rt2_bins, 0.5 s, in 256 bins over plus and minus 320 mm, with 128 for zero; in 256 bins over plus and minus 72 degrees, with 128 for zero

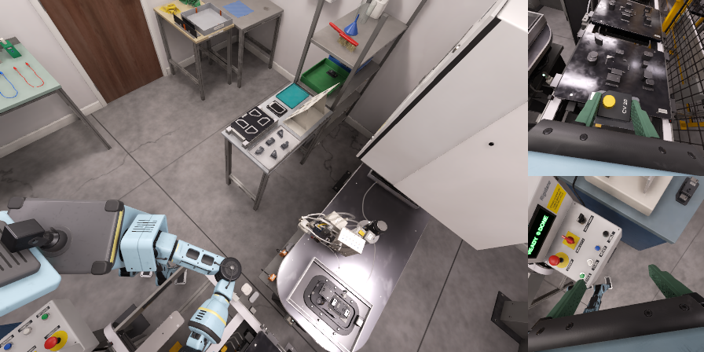R 279 -393 315, 28 0 -96, -1 -100 0, 110. L 485 561 251, 50 52 -70, 72 -69 1, 51. Base. Camera 173 573 1337, -45 13 -88, 1 99 14

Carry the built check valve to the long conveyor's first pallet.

0 128 128 128 128 128 128 0 128 128 128 128 128 128 159 149 150 128
